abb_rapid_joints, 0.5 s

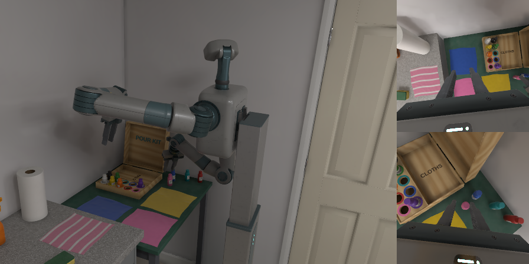R joints -8 -5 2 126 -20 -96 33, 443 -302 121, 32 -28 -90, -68 -74 -1, 42. L joints 103 33 -103 117 -98 78 -97, 591 125 431, 26 0 -97, -1 -100 0, 42. Torso joints 940. Base. Camera -364 1467 1073, 31 -89 -34, -93 -35 6
T_ROB_R: MoveAbsJ [-7.7,-5.2,2.5,125.8,-19.9,-96.4,32.6], vmax, fine, tool0;
T_ROB_R: g_MoveTo 42.3;
T_ROB_L: MoveAbsJ [103.4,33.4,-102.8,116.5,-97.7,78.2,-96.6], vmax, fine, tool0;
T_ROB_L: g_MoveTo 42.4;
Set_torso [939.9];
Set_base [0.0,0.0,0.0];

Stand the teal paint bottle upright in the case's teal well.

T_ROB_R: MoveAbsJ [-13.2,-2.8,16.6,128.4,-15.4,-95.7,38.1], vmax, fine, tool0;
Set_base [0.1,0.1,0.0];
